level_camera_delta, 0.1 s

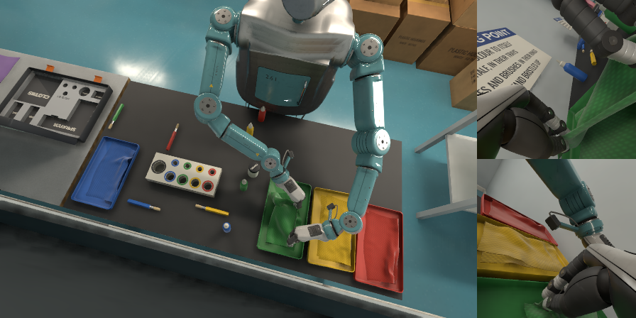R 244 947 215, 27 94 -22, 51 -33 -79, 0, tips 14 41 125, 22 49 125, 3 47 126. L 208 948 69, -38 88 -28, 91 41 6, 0, tips 13 -40 125, 24 -48 125, 4 -48 125. Base. Camera 1003, 1 92 38, 100 -2 0

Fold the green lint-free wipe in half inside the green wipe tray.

R502512499500498501500t503521492i497488495m502492496 L506512498502500500500t504480492i496512494m501505498 B500500500
